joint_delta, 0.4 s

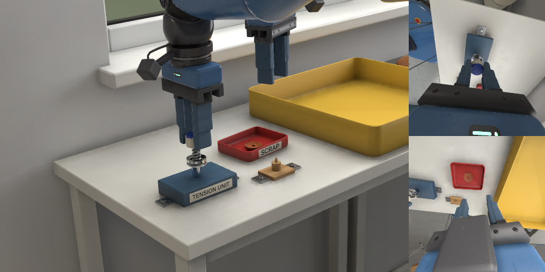R joints 5 19 83 0 -102 -5, 547 -258 143, 0 0 -100, 0 -100 0, 44. L joints -27 36 45 0 -81 -82, 572 -40 93, 0 0 -100, 94 -33 0, 27. Torso joints 786. Base. Camera 0 780 472, 52 -78 -35, -84 -54 -5

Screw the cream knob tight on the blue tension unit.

R500500499500500500500 L501503494502502125473 B500500500
